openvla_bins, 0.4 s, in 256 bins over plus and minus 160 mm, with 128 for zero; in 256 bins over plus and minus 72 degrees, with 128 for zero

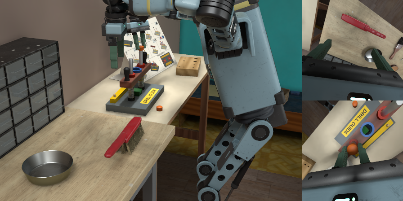R -51 -265 1925, 16 97 19, -77 24 -59, 28. L -108 -135 1264, 0 92 40, -10 40 -91, 110. Base. Camera 786, 0 -92 -40

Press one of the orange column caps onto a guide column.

128 134 130 128 128 128 0 128 128 128 128 128 128 255 128 128 128
